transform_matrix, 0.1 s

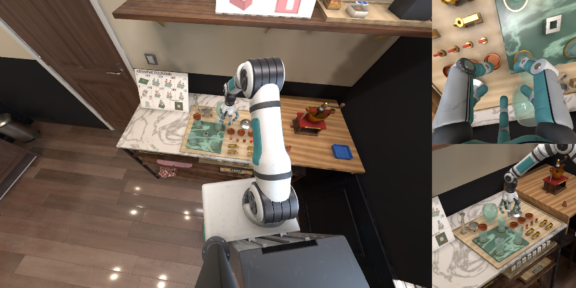R 650 15 1010, 0 1 -100, 99 10 0, 68, tips 0 -42 147, 40 -13 147, 25 34 147, -25 34 147, -40 -13 147. Base. Camera 10 179 1791, 50 -6 -86, -13 -99 0
matrix: -0.103 0.995 -0.003 0.650 0.995 0.103 0.005 0.015 0.005 -0.003 -1.000 1.010; gripper: 0.068; thumb: 0.000 -0.042 0.147; index: 0.040 -0.013 0.147; middle: 0.025 0.034 0.147; ring: -0.025 0.034 0.147; little: -0.040 -0.013 0.147
base: 0.000 0.000 0.000

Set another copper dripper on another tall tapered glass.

matrix: -0.103 0.995 -0.005 0.634 0.995 0.103 0.001 -0.035 0.001 -0.005 -1.000 1.006; gripper: 0.069; index: 0.040 -0.014 0.147; middle: 0.026 0.035 0.147
